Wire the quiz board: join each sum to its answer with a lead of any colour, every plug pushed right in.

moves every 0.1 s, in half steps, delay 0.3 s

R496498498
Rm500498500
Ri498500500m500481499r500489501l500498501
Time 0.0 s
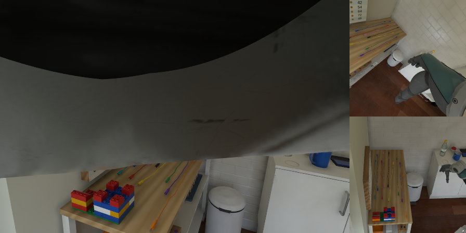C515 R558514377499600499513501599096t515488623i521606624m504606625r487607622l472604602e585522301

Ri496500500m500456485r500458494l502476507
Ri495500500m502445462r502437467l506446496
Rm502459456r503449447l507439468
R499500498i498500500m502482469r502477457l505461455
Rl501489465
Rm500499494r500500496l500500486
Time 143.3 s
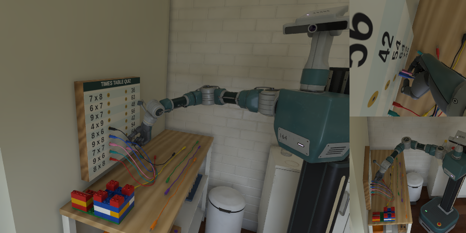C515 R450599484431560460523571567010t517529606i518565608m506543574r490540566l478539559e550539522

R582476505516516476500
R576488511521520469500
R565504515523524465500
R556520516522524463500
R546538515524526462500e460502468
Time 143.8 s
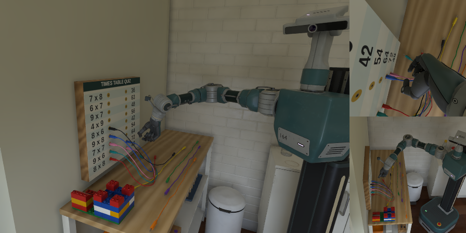C515 R465593487435570469534563570010t517529606i518565608m506543574r490540566l478539559e555536526

R539554511524526462500
R533560508524526462500
R531564509523524465500
R523566507519520470500
R516562504516516476500
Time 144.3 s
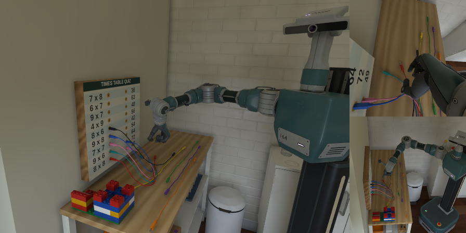C515 R479601492459591498566531568010t517529606i518565608m506543574r490540566l478539559e548536520

R508552502511510484500
R503536498507506491500
R502518499
hold
R502500499500500500500
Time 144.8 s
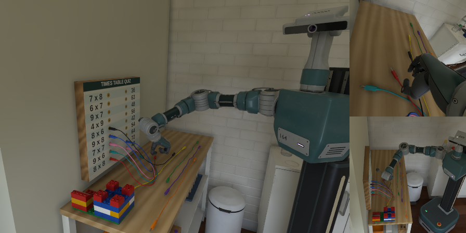C515 R485618495484597519581502559010t517529606i518565608m506543574r490540566l478539559e538544508

hold
R502498496
R501498502i500501500
R488508519
R477518535
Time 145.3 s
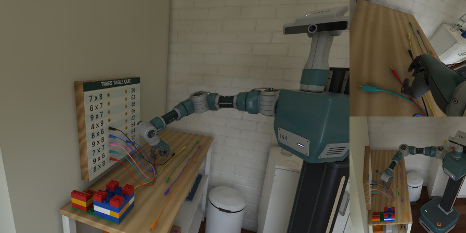C515 R485621495486597520582500557010t517529606i518565608m506543574r490540566l478539559e537546506

R481522530
R490518515
R499518503
R502516499
R502510499
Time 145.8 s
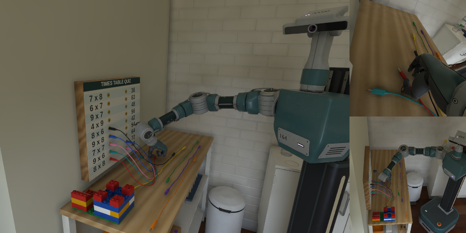C515 R481625500486597520582500557011t517529606i518566608m506544574r490540566l478539559e536547505

hold
hold
Rt500502500i500497500
Rt500505500i500495500
R503500498
Ri501495500
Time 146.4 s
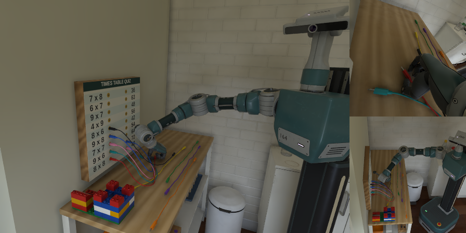C515 R481628501486597520582500557011t517529606i518566608m506544574r490540566l478539559e535549504

Ri501495500
Rt500497500i500499500
Rt501506497i501493496m500500498r500500498l501500499
Rt502516491i503486490m500500497r500500497l501500497
Rt503522487i504481487m500500497
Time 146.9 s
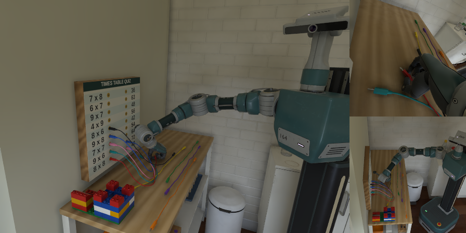C515 R481628500486597520582500557003t518533606i519559608m506544574r490540566l478539559e535549504

Rt502518490i503484491m500500497r500500497
R503500498t502516491i503485492m500500497r500500497l501500498
Rt502517491i503484492m500500497l501501498
Rt502519488i503482489m500500497r500500497l500501498
Rt502521486i504480487m500500497l500500498
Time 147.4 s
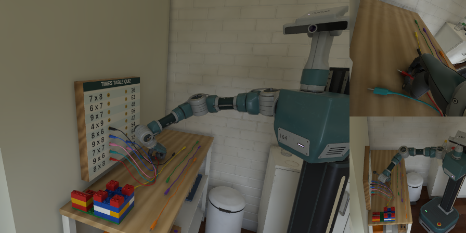C515 R481628500486597520582500557000t518536605i519557606m506544570r490540562l479539556e535549504

R503502498t503521486m500500497r500501497l500500498
Rm500500497l500501498
Rr500501498
R503500498t503519487i504482488m500501498r499501498l500501499
R508486498t502515490i503485491l500501499
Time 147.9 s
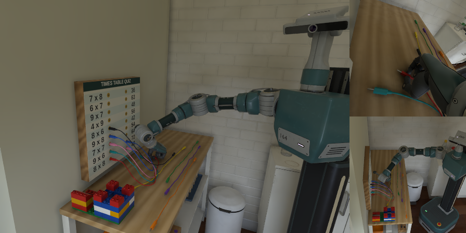C515 R481628500486597520582500557000t518536606i519557607m506544565r490541558l479540553e535549504

R513468495t501512492i502488493r500501499l500501499
R527446491496498505500t501509495i502491495m500501499r500501499
R539432484493492509500t501504497i500495497r500501499l500500499
R529426474486486520500t501501498i498497498r500501499
R505428465480480528500
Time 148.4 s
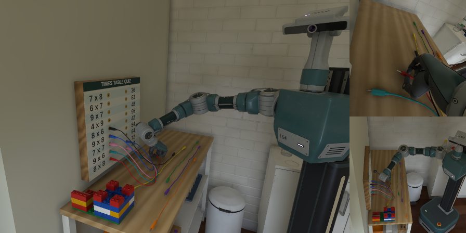C515 R483623499486597520582500558000t518537605i521557607m506545563r490542556l478542551e536547506

R475432459474474534500t501503498
R453434456472472535500t500504498
R443434455470472536500t500503499e522476522
R443436455471472538500t500502499i500498499
R442440458473472537500t500503499l500500501
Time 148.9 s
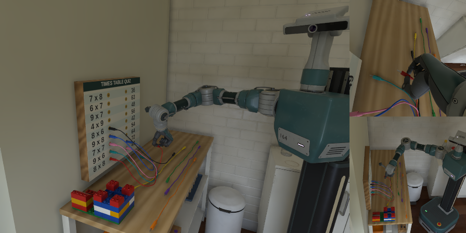C515 R482604491461592498567529568001t519535605i519557607m506545562r490543555l478542550e547539519

R442450465474474534500i500497499
R440476482479480527500t501504498
R443502499484486521500t501505498i501496498
R453514507489490513500
R467516510493494509500t501507497i501494497l501500500
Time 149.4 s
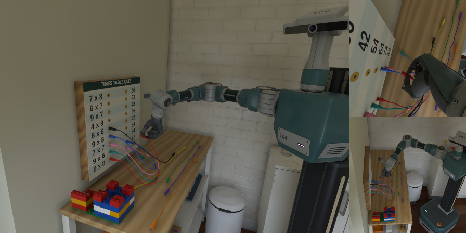C515 R465589479439571465534563569001t518535605i519557607m506545562r490543555l478542551e552535524

R484512507t501505498i501495498
Rt500503499i500497499
Rt500502499m500499502r500500501l501499501
Rr500499502
Rm500499503l500499502
